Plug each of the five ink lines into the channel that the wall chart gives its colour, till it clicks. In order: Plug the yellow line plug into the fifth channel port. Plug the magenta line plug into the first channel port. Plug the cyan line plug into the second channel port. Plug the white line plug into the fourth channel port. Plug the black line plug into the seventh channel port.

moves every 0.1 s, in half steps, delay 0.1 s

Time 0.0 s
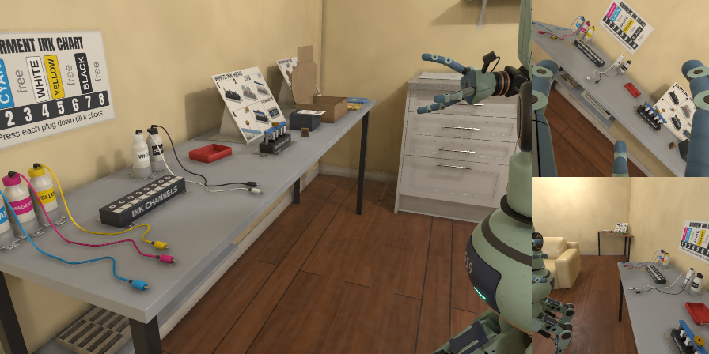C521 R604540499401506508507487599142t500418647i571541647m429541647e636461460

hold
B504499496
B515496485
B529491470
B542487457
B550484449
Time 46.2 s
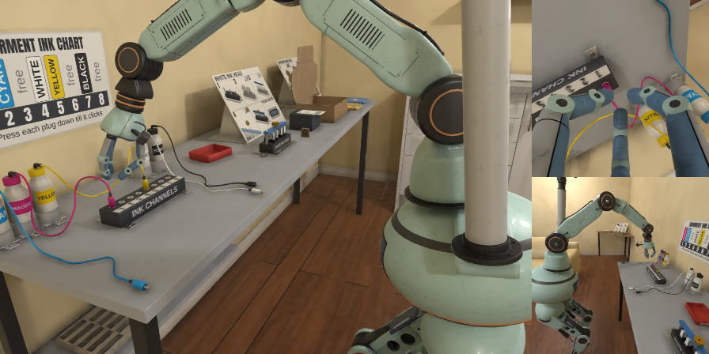C521 R416576449471595491406470484021t500482645i516509646m484510646e512478442

R530510422498526472500t500498501
R528516424496524472500
R528520424496524474500
R528520424496526474500
R526522426496526472500
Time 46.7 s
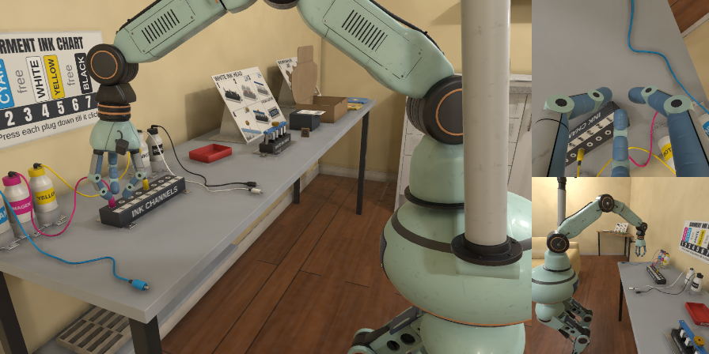C521 R425580428494600493400495508023t500480646i517510646m483510647e508482432

R524524428494524472500
R526526428494524474500
R526528428496526474500
R526530428496526474500
R526532432496524474500
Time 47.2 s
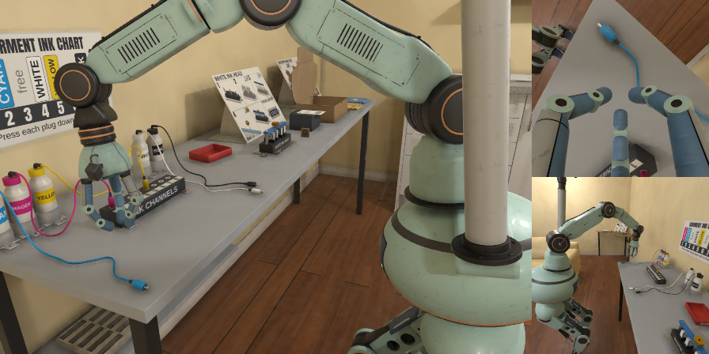C521 R433588408517598489407520532023t500480646i517510646m483510647e502491424

R525532440497522476500
R519532451495520480500
R512528471497514486500
R505520488497508490500
R502510496
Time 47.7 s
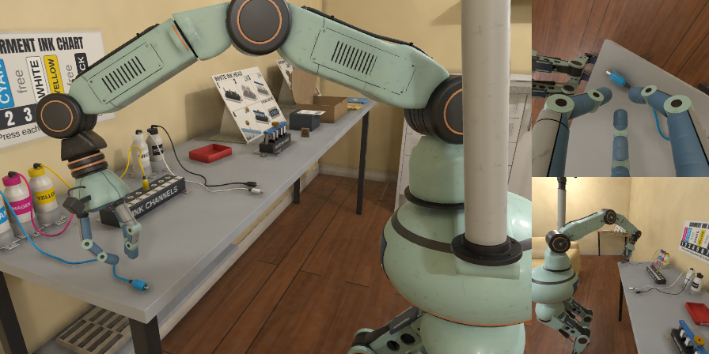C521 R437595397531594483418535545023t500480646i517510646m483510647e497501420

hold
R500500500
hold
R500502500
R504510500
R508520496502498500500
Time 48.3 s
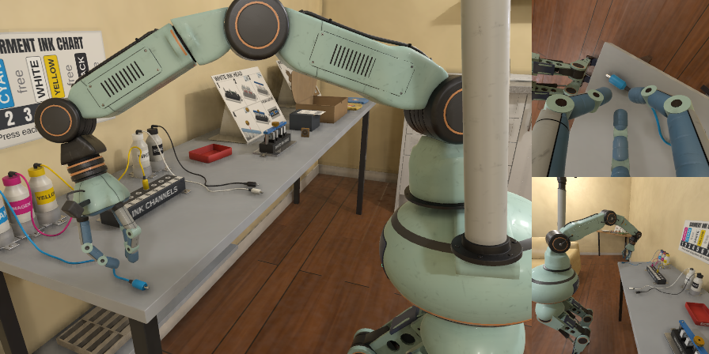C521 R438596396531593482418536545023t500480646i517510646m483510647e497502420

R512532493502496500500
R514540493500496500500
R510534495500496500500
R504522498
R502516498
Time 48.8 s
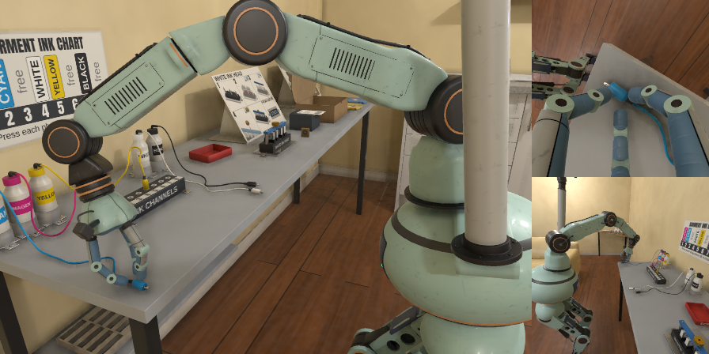C521 R441605395532593484417536543023t500480646i517510646m483510647e496504418

R502512498
R504508498
R508506496
R508504496
R508504496t500504501i496498500m504497500
